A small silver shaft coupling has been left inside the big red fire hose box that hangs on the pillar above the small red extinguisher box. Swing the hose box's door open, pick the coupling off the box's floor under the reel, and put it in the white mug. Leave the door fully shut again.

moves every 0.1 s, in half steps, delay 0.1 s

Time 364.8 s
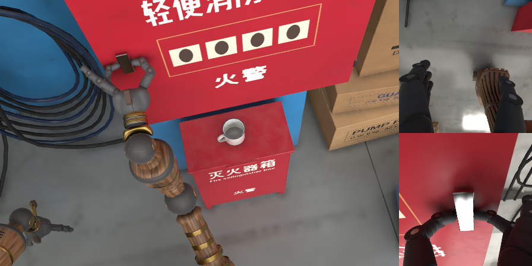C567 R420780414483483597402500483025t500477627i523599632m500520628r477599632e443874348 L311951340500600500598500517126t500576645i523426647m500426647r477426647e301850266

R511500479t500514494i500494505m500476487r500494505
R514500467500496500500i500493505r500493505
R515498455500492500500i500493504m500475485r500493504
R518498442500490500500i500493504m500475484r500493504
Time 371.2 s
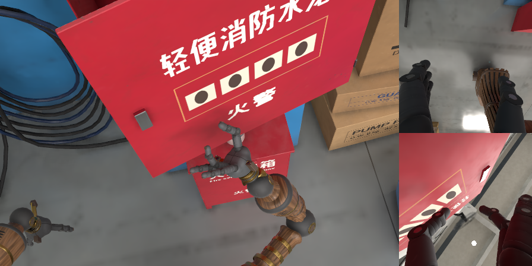C567 R476815371452417529453497412056t500461645i523600632m500535647r477602629e537941339 L311951341500600500598500517126t500576645i523426647m500426647r477426647e301851266

R506510500505494503500m500501500
R507510502503496503500
R507512504502496501500
R504512501502494499500
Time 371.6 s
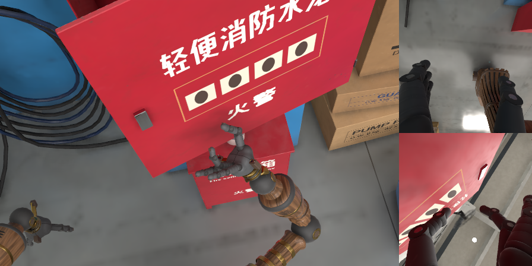C567 R477817371453415525456498410056t500462645i523602629m500536647r477603629e540942335 L311951341500600500598500517126t500576645i523426647m500426647r477426647e301851266

R504512501502494499500
R509512504503494503500
R519522508505490505500
R522532507505486505500
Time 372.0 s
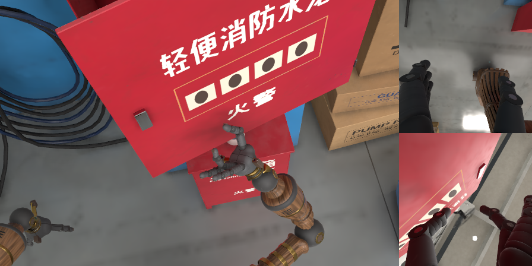C567 R479821372453414520462500408056t500462645i523603629m500536647r477603629e543943331 L311951341500600500598500517126t500576645i523426647m500426647r477426647e301851266

R524540506505484505500
R529550507507480504500
R534562510509476504500
R538570511507474502500
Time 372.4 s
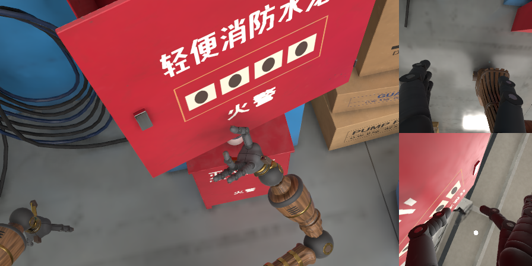C567 R486832374454412508476504403056t500462645i523603629m500536647r477603629e550944321 L311951340500600500598500517126t500576645i523426647m500426647r477426647e301851266

R542576512506474500500
R548584510506472500500
R550590510506470498500
R550592510503472497500
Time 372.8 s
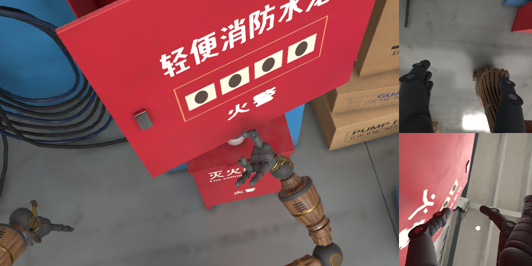C567 R496851376453412495496507400056t500462645i523603629m500536647r477603629e556942311 L311951340500600500598500517126t500576645i523426647m500426647r477426647e301851266

R551592512501474496500
R551592514498476494500
R550592516496478493500
R547592523494480493500
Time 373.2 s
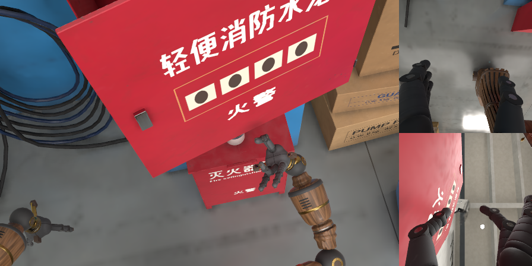C567 R507871379451414488515505401056t500462645i523603629m500536647r477603629e556945306 L311951341500600500598500517126t500576645i523426647m500426647r477426647e301851266

R545590532490482492500
R539586546484486494500
R532578558480490495500
R520562575477492498500
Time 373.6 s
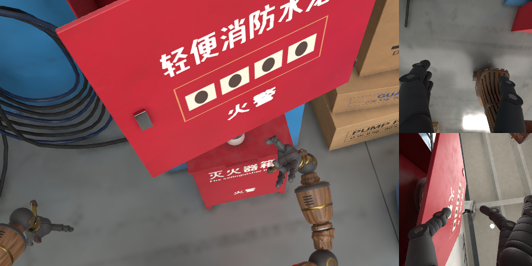C567 R515890389448415492526493404056t500462645i523603629m500536647r477603629e550958310 L311951340500600500598500517126t500576645i523426647m500426647r477426647e301851266

R509544589473494501500
R498518589474498505500
R492492581479500506500
R492466558485500504500
